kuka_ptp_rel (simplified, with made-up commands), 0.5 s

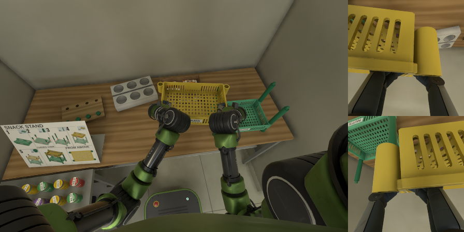R joints -3 -16 139 -49 -87 -72, 471 -308 359, 73 -13 -67, 19 98 1, 0, tips 0 -6 144, 12 7 146, -12 7 146. L joints -46 6 117 -60 -101 -61, 526 -15 359, 73 -13 -67, 18 98 0, 0, tips 0 7 144, 12 -6 145, -12 -6 146. Torso joints 785. Base. Camera 99 -11 975, 50 -7 -86, -14 -99 0

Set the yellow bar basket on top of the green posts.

R: PTP_REL {A1 27.98, A2 2.32, A3 -1.03, A4 18.00, A5 12.13, A6 -18.35}
L: PTP_REL {A1 -10.69, A2 11.97, A3 -16.13, A4 -2.43, A5 -4.49, A6 7.19}
